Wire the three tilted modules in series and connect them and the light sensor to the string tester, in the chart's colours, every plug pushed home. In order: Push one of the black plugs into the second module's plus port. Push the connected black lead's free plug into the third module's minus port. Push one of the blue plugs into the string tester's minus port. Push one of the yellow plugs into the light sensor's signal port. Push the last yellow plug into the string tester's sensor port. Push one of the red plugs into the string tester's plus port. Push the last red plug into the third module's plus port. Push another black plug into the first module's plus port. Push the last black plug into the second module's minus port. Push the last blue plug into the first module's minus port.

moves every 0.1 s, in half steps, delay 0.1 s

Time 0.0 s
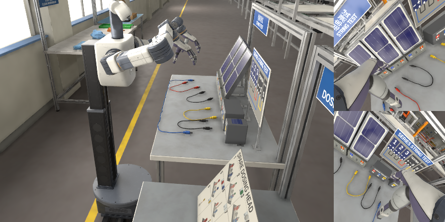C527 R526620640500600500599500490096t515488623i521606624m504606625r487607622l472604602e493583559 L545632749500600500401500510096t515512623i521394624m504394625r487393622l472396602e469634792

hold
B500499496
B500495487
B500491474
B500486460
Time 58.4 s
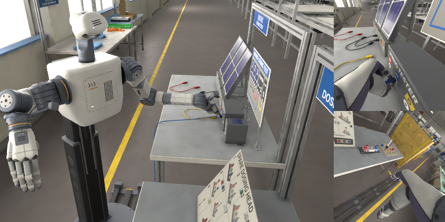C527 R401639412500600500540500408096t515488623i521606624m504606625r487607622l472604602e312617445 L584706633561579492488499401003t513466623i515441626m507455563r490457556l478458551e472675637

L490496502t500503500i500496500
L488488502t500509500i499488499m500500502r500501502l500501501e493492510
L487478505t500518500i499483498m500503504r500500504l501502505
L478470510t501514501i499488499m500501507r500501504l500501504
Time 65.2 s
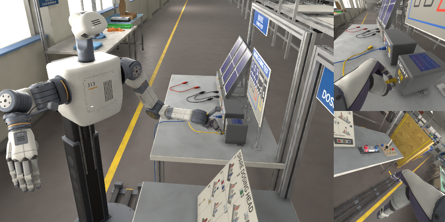C527 R401639412500600500540500408096t515488623i521606624m504606625r487607622l472604602e312616445 L576706584561579496494500400004t515467624i516443626m507454562r490457556l478458551e484685614

hold
L508500497t505468486
L512502492
L515502489
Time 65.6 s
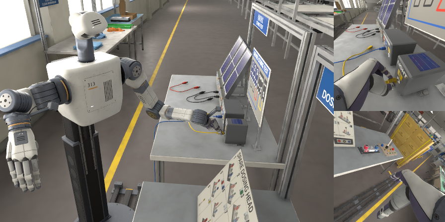C527 R401639413500600500540500408096t515488623i521606624m504606625r487607622l472604602e312616445 L576706584561579496494500400004t515467624i516443626m507454562r490457556l478458551e484685614

L516502487i506532484
L518502488
L521504487
L519504486
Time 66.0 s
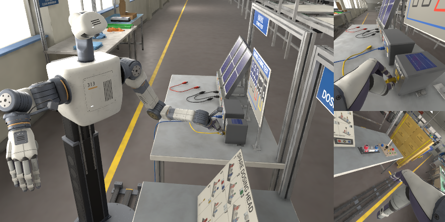C527 R401638413500600500540500408096t515488623i521606624m504606625r487607622l472604602e312616445 L578706583561579497495500400002t515464624i515440626m507454562r490457556l478458551e486685611

L521506485t506472487i507535482
L521506485t505472487
hold
hold
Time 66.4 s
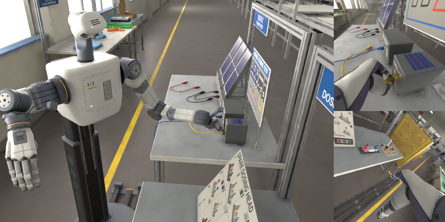C527 R400638413501600500540500408096t515488623i521606624m504606625r487607622l472604602e312616445 L579706582561579498495500400001t512462622i515438627m507454562r490457556l478458551e487685610

hold
L509504495e503496508
L502502501
L496500505
L493500506
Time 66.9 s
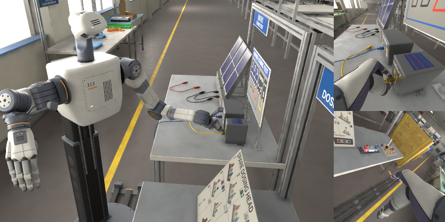C527 R401638413500600500540500408096t515488623i521606624m504606625r487607622l472604602e312617445 L579706582561579497495500400001t512462623i515438627m507454562r490457556l478458551e487685611

hold
L497498503
hold
hold
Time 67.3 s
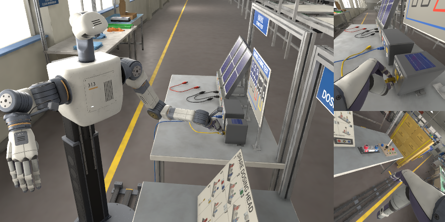C527 R401639412500600500540500408096t515488623i521606624m504606625r487607622l472604602e312616445 L578706583562579496494500400002t513463623i516439627m507454562r490457556l478458551e486685612

Lt504472487i506535483
Lt502485495i503519494
L495498502t501500500i499500500
L493498501t500502500i499498500
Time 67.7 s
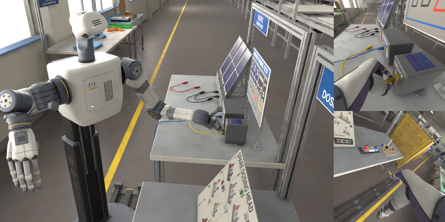C527 R401639412500600500540500408096t515488623i521606624m504606625r487607622l472604602e312616445 L578706583562579496494500400002t513464623i517439627m507455562r490457556l478458551e486685613

L493498501t500504499i499496499
L493494501t500510500i499490499m500500502r500501502l500501502
L490486502t501519500i500484498m500503504r501503503l501503503
L486474507t502514501i500489499m499502508r500501505l501502505
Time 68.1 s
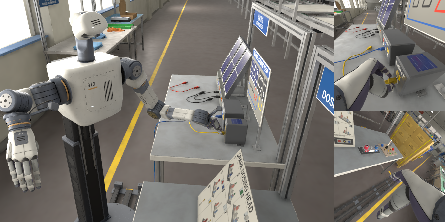C527 R401639412500600500540500408096t515488623i521606624m504606625r487607622l472604602e312616445 L577705583562579496494500400013t513471623i515432626m507455563r490458557l478459552e485685613

L478464517t501507501m499502508r500501503
L474460537500496500500i500501500m500500506r500499505e489490530
L471462559500488500500i500501500m500499504r500501505l500500502e484488537
L473472580500478500500t501500500e482490533
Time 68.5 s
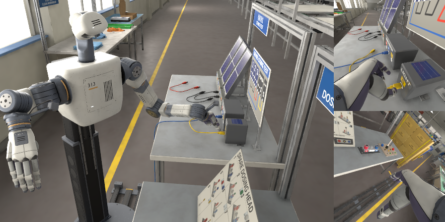C527 R401639412500600500540500408096t515488623i521606624m504606625r487607622l472604602e312616445 L573698588562579497496500400027t514482625i515424625m506457572r490459562l479461556e484684617

L476484594500468500500r500500502l500500502e481494525
L481494601502462501500m500500501r500500501e483498519
L482500603502460501500l500500502e486498513
L484504604500460500500e486498512
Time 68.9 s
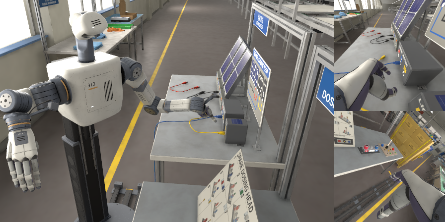C527 R401639412500600500540500408096t515488623i521606624m504606625r487607622l472604602e312617445 L568695607561579510517500401027t515482624i515424625m506456574r490459566l478461558e480683622

L484504604500460500500e489496511
L485506602500460500500e494496508
L487508603500460500500l501500500e497498503
L488512599502460501500e499510482
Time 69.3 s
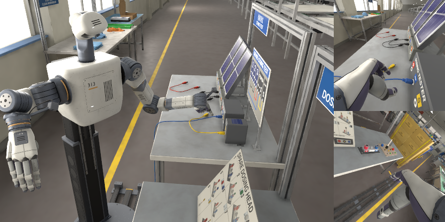C527 R401639412500600500540500408096t515488623i521606624m504606625r487607622l472604602e312616445 L565696628556579526543499410027t515482624i515424625m506456574r490460566l478461559e478682625

L489518593502460501500e503522462
L489526578500464500500e508526449
L491534557500468500500e513522449
L495534537502478501500e511516455
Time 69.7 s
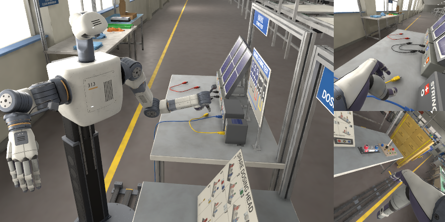C527 R401639412500600500540500408096t515488623i521606624m504606625r487607622l472604602e312617445 L563700646547579539564499423027t515482624i515424625m506456574r490460566l479461559e478685619

L499532517502488501500e506514466
L500522506e499510478
L500510500
hold
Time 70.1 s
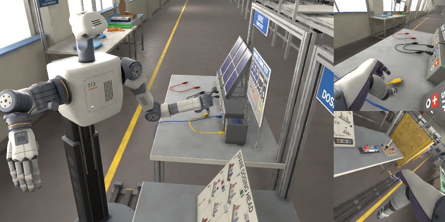C527 R401639412500600500540500408096t515488623i521606624m504606625r487607622l472604602e312617445 L562705650544579543570500429027t515482624i515424625m506456574r490460566l479461559e479688612

hold
L506506511t500495500i500505500
L510514522500502500500
L513524531500504500500t500495500
L513530531501506498500t500496500i500505500
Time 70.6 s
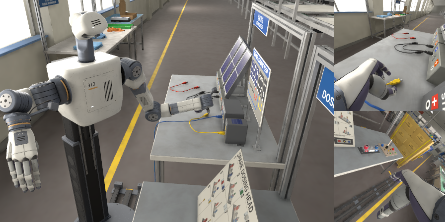C527 R401639412500600500540500408096t515488623i521606624m504606625r487607622l472604602e312617445 L563707652544579543570500428022t515479625i515428625m506456574r490460566l479461559e480688612

L511534524t500496500
L507532514t500496500i500505500
L504526506t500495500i500505500
L501520503t500495500i500505500
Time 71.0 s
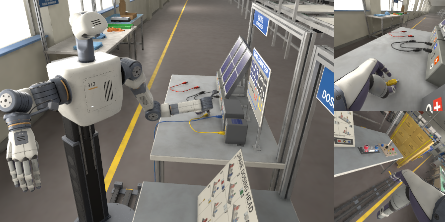C527 R401639413500600500540500408096t515488623i521606624m504606625r487607622l472604602e312617445 L566713656546579542568500427015t515474625i516432625m506456574r490460566l479461559e480687613

Lt500495500i500505500
Lt499495500i500505500
Lt499495500i500505500
Lt499495500i500505500
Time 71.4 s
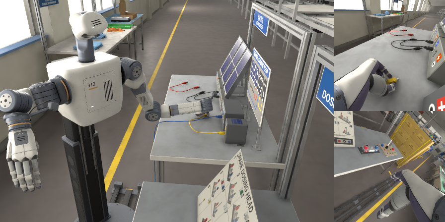C527 R401639412500600500540500408096t515488623i521606624m504606625r487607622l472604602e312617445 L566715657546578542568500426007t515469625i516438626m506456574r490460566l479461559e479688612

Lt501494498i501507498
Lt502483494i503518493m500500497r500500498l500500498
Lt504472488i506527487r500500497
Lt504470486i506528486m500500497l501500497
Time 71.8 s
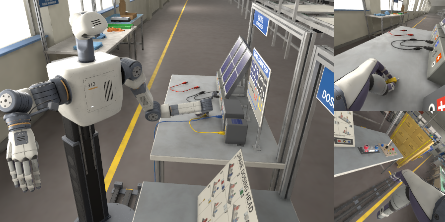C527 R401639412500600500540500408096t515488623i521606624m504606625r487607622l472604602e312617445 L566715657546579542568500426004t515467625i516441626m506456574r490460565l479461559e479688612

Lt504469486i506529486m500500497r500500497
L498494499m500500497r500500497l501499498
L498484499m500500497l500500498
L496466494i506529485m500500497r500500497l500500498
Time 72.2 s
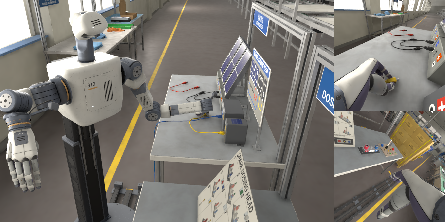C527 R401639412500600500540500408096t515488623i521606624m504606625r487607622l472604602e312617445 L566715657546579542568500426002t515466624i516441625m506456570r490460562l479461556e479688612

L495448491500502500500e499494513
L493436482500510500500m500500497r500499497l500499498e490494519
L490432472500522500500
L487438460499532502500m500500497r500499498l500499498
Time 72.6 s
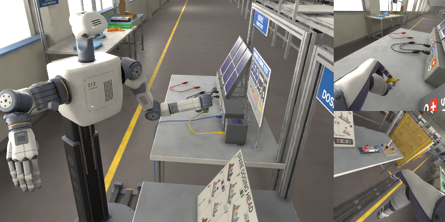C527 R401639412500600500540500408096t515488623i521606624m504606625r487607622l472604602e312616445 L565706655547579541566500425002t515466624i516441625m506456567r490460559l479460554e479687615

L486448446500538500500
L488464436500540500500m500499498r499499499l500499499
L489480428500542500500e455504514
L490492426500542500500e455502514
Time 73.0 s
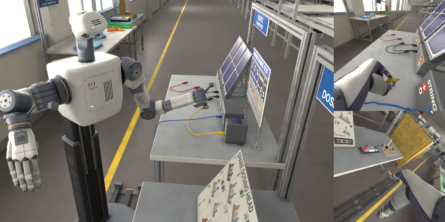C527 R401639412500600500540500408096t515488623i521606624m504606625r487607622l472604602e312616445 L562696645555579528546500411003t515466624i516441625m507456564r490459557l478459552e471688618

L492500425500542500500r500499499l500499499e456502512
L497506425500542500500e462502508
L505512426500542500500e470500509
L519520434498540499500e483498510
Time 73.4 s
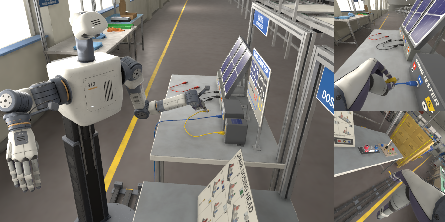C527 R401639413500600500540500408096t515488623i521606624m504606625r487607622l472604602e312616445 L561695629560579512520500402003t515466624i516441625m507455563r490458556l478458551e463688620

L536530450498536499500e498494510
L551536467500526500500e515494506
L556536485500514500500
L551528491
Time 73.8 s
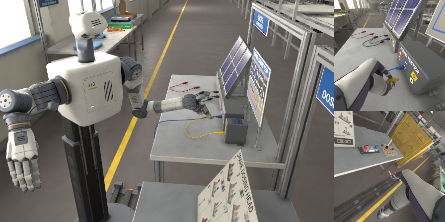C527 R401638412500600500540500408096t515488623i521606624m504606625r487607622l472604602e312617445 L567700618562579498496500400003t515466624i516441625m507455563r490458556l478458551e462688622

L538516497
L523508497
hold
L502500501
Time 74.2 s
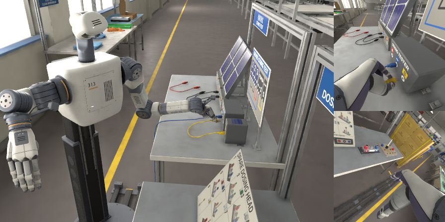C527 R401639412500600500540500408096t515488623i521606624m504606625r487607622l472604602e312616445 L575704617562579496494500400003t515466624i516441625m507455563r490458556l478458551e467688620

hold
hold
L509500499500502500500
L518500499
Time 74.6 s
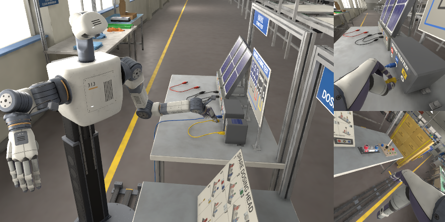C527 R401639412500600500540500408096t515488623i521606624m504606625r487607622l472604602e312616445 L575704617562579496494500400003t515466624i516441625m507455563r490458556l478458551e468688619

L518504499
L513508501
L507510503
L507508505
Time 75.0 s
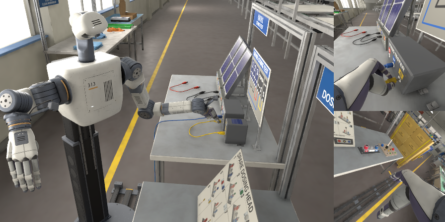C527 R401639412500600500540500408096t515488623i521606624m504606625r487607622l472604602e312616445 L579705617562579495493500400003t515466624i516441625m507455563r490458556l478458551e470688619

L506504502
L507496499
hold
hold
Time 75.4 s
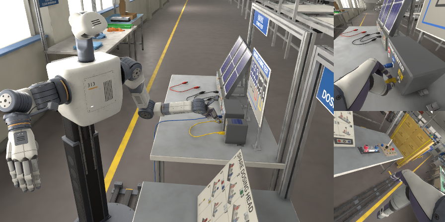C527 R401639412500600500540500408096t515488623i521606624m504606625r487607622l472604602e312616445 L579706617562579496493500400003t515466624i516441625m507455563r490458556l478458551e471687619

hold
hold
hold
L507500494t505469486i506530485r500499500
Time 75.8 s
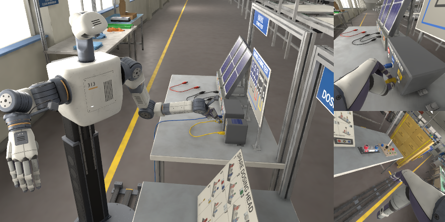C527 R401639412500600500540500408096t515488623i521606624m504606625r487607622l472604602e312616445 L580706617562579496493500400003t515466624i516441625m507455563r490458556l478458551e471687619

L512502492
L515502489e516496498
L516504487
L519504486
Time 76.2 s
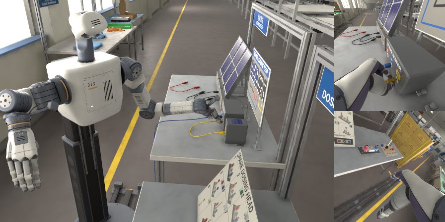C527 R401638413500600500540500408096t515488623i521606624m504606625r487607622l472604602e312616445 L581705616562579496494500400003t515465624i516441625m507455563r490457556l478458551e472687618

L521504485
L520504484
L520502484t507472488i507533484
L520504484
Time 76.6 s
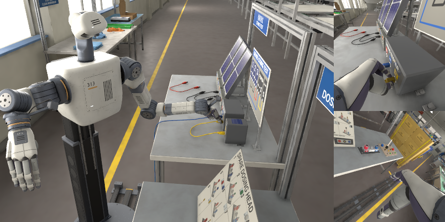C527 R401638413500600500540500408096t515488623i521606624m504606625r487607622l472604602e312616445 L582706616561579497494500400001t513462623i515438626m507455563r490457556l478458551e474687617

L520504484t506473487
hold
hold
hold
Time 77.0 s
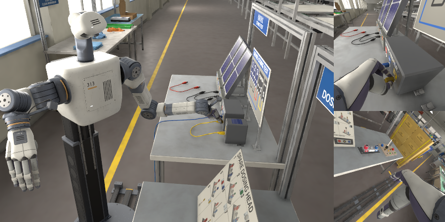C527 R400638413500600500540500408096t515488623i521606624m504606625r487607622l472604602e312616445 L583706615561579497494500400000t511460622i515436626m507455563r490457556l478458551e475687617

hold
L509502495
L500500500
L497500503
L494500504
